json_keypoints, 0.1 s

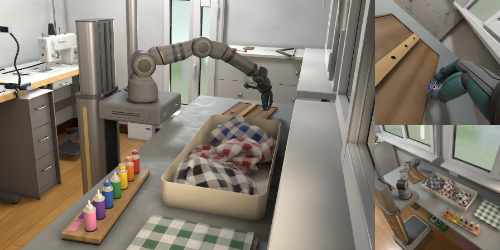R 560 380 50, 2 5 -100, 37 93 5, 13, tips 13 24 105, 20 49 106, 5 51 105. Base. Camera 724 -1507 580, -27 91 -32, 95 30 2
{"arm": {"points": [557.9, 374.3, 169.6, 554.1, 364.3, 48.9, 566.5, 395.3, 50.6], "thumb": [12.8, 24.0, 104.7], "index": [20.1, 49.1, 106.0], "middle": [5.1, 50.9, 105.3]}, "base": [0.0, 0.0, 0.000]}

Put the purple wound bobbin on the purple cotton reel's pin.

{"arm": {"points": [558.2, 373.1, 170.7, 556.8, 369.4, 50.3, 564.3, 388.2, 51.3], "thumb": [14.2, 32.0, 102.7], "index": [19.1, 44.1, 104.5], "middle": [5.6, 47.4, 103.7]}, "base": [0.0, -45.7, 0.000]}
